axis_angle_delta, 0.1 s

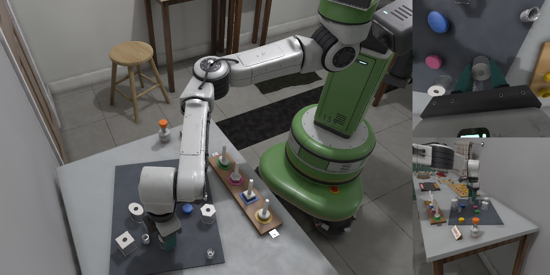R 962 -84 36, 0 0 -100, 30 95 0, 39. Base. Camera 1213 256 802, -55 -46 -70, -64 77 1

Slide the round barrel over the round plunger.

position: -0.1 -0.1 0.7; rotation: 0.36 -0.91 0.21 0.1; gripper: 3.4
